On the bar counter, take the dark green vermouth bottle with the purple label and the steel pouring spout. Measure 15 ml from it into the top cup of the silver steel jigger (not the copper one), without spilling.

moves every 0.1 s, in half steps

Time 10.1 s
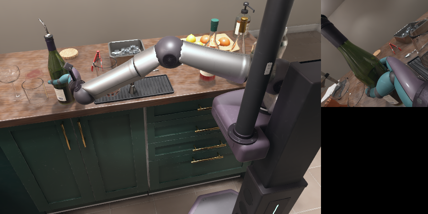C541 R392657479408526530531500595059t515506624i521581625m504579626r487587622l473588609e508603431

Rt501527497i500486498m500495498r500497500l500499500
Rt502537494i500481497m500491498r500495500l500498501
Rm500490498l499497501
Rt502534493i499480497m500488497r500495500l500496501
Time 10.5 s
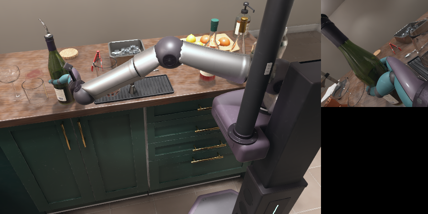C541 R392657478408526530531500595052t516511624i521578625m504579625r487585622l472589609e508603430

Rl500496501
Ri499481497
hold
hold
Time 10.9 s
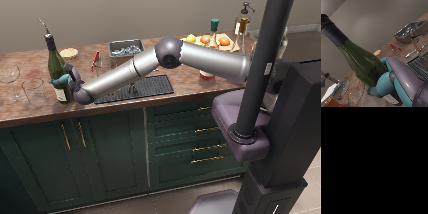C541 R392657478408526530531500595052t516511624i521578625m504579625r487585622l472588609e508603430

R506486498
R508472494
R520452480498500500500e510452484
R537432465500500496500
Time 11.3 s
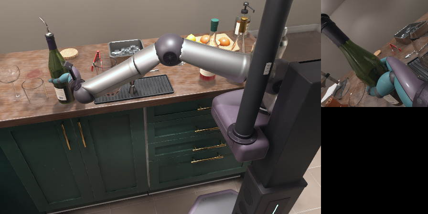C541 R393654477408526530531500595050t515513624i520577624m504577625r487584622l471588609e509601430

R565422445500502486500
R591420434500502476500m500491498r501495499l502495501
R611432430501502464500
R623444431499502454500
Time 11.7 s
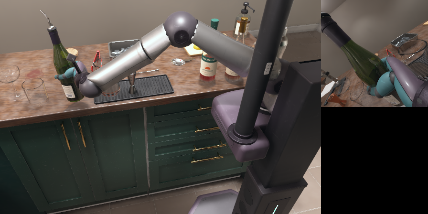C541 R406644468412536530531496595049t515513623i520577624m504576625r488583621l472588609e515582426

R631458441499504448500
R635470447499504446500
R637478457499502446500e570412495
R639486465499502446500e570422497
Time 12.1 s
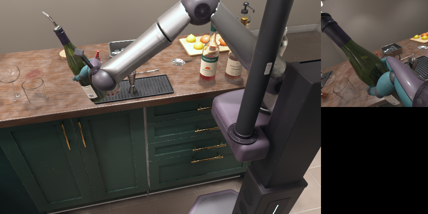C541 R426641460425558532531488594049t515513623i520576624m504576625r488583621l472588609e527565424

R641490475499502444500e568432501
R642494483499502444500e566438505
R646498491499502444500
R648502497499502444500
